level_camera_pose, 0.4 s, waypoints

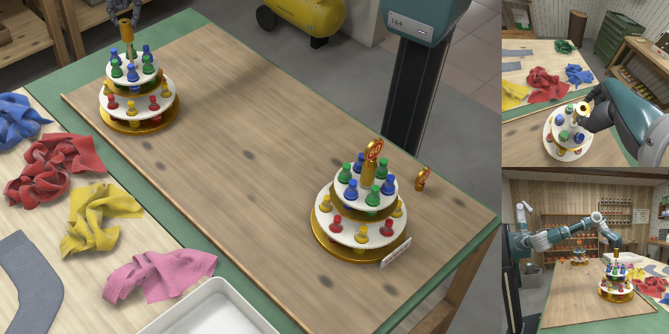R -323 887 1316, -2 94 -35, -100 0 5, 14, tips 15 27 124, 15 67 125, 7 45 62, -10 43 56, -22 42 51. Base. Camera 1193, 0 74 67, 100 0 0
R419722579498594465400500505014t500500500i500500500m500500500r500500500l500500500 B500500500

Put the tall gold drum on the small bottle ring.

R419724579498593465400499505000t501511498i501490498r500499500
